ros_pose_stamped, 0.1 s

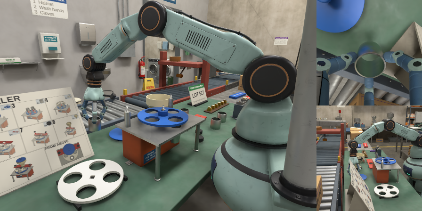R 648 -12 110, 2 8 -100, 24 97 8, 50, tips 0 -32 146, 29 19 146, -28 16 146. Base. Camera 36 567 426, 42 -86 -30, -89 -45 2
pose: {position: {x: 0.6475, y: -0.0116, z: 0.1099}, orientation: {x: 0.120, y: 0.992, z: 0.042, w: 0.006}}
gripper: {position: 0.0498}
thumb: {thumb_x: 0.0000, thumb_y: -0.0318, thumb_z: 0.1463}
index: {index_x: 0.0295, index_y: 0.0189, index_z: 0.1463}
middle: {middle_x: -0.0278, middle_y: 0.0156, middle_z: 0.1463}
base: {forward: 0.0000, left: 0.0000, turn_left: 0.000}

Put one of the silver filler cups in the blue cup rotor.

pose: {position: {x: 0.6342, y: -0.0173, z: 0.1589}, orientation: {x: 0.133, y: 0.990, z: 0.042, w: 0.006}}
gripper: {position: 0.0349}
thumb: {thumb_x: 0.0000, thumb_y: -0.0205, thumb_z: 0.1429}
index: {index_x: 0.0167, index_y: 0.0085, index_z: 0.1413}
middle: {middle_x: -0.0149, middle_y: 0.0087, middle_z: 0.1422}
base: {forward: 0.0001, left: 0.0000, turn_left: 0.000}
